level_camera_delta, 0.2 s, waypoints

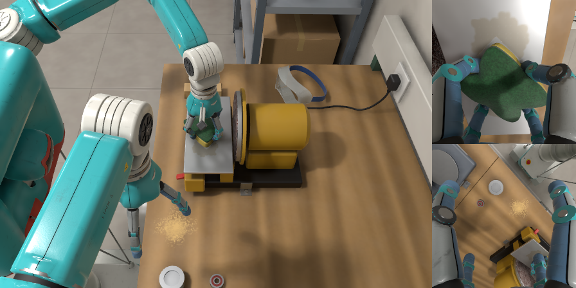R -114 566 314, 0 100 0, -1 0 100, 126, tips 0 -73 123, 72 0 123, 0 72 123, -72 0 123. L -19 737 647, 0 100 0, -73 0 -68, 51, tips 0 36 123, 39 0 124, 0 -28 124, -39 0 123. Camera 1725, 1 78 63, 100 -2 0

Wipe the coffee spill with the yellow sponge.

R501500500 L500502462500500500485t500497500i493500500m500505499r507500499
